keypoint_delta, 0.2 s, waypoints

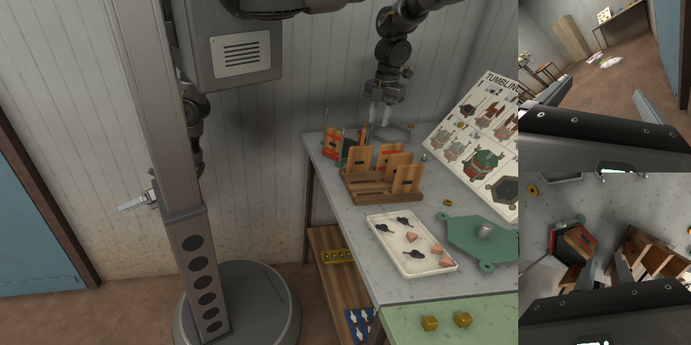R 360 413 858, 0 100 0, 65 0 -76, 34. L -506 676 784, -89 14 -43, -26 63 73, 110. Base. Camera 1422, -3 57 82, 100 5 0

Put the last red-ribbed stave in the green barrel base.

R514510461516500507483500488 L500500500 B500500500
